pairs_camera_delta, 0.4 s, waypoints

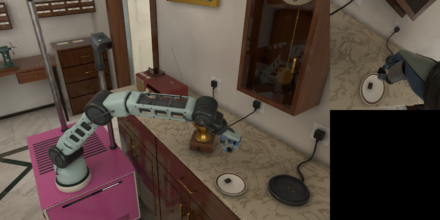R 247 149 969, 5 87 49, 99 -12 12, 5, tips 13 27 104, 13 53 105, 6 38 53, -9 35 47, -18 35 43. Camera 755, -4 -87 -49

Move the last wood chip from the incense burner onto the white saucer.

position x=+18 y=+81 z=-22 rotation rx=-0.2 ry=-7.5 rz=-4.0 grip=-5 thumb thumb_x=+1 thumb_y=+11 thumb_z=-4 index index_x=+2 index_y=-11 index_z=-3 middle middle_x=+0 middle_y=+0 middle_z=+1 ring ring_x=+0 ring_y=+0 ring_z=+0 little little_x=+1 little_y=-1 little_z=+1
